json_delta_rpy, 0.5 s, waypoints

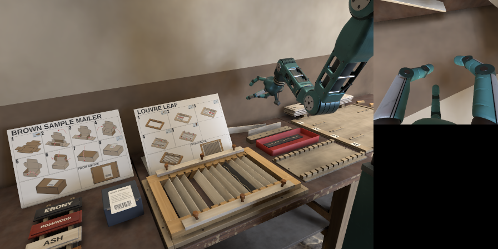R 650 31 1032, 73 48 -48, -3 73 69, 62, tips 0 -14 153, 45 26 153, -45 26 152. Base. Camera -435 578 1369, 91 -15 -38, -19 -98 -8

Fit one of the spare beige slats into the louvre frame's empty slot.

{"arm": {"position": {"x": -3.6, "y": 44.2, "z": -17.3}, "rotation": {"roll": -28.9, "pitch": 9.8, "yaw": 45.4}, "thumb": {"thumb_x": 0.0, "thumb_y": 0.1, "thumb_z": -0.1}, "index": {"index_x": 0.0, "index_y": -0.1, "index_z": 0.1}, "middle": {"middle_x": 0.0, "middle_y": -0.1, "middle_z": 0.1}}}
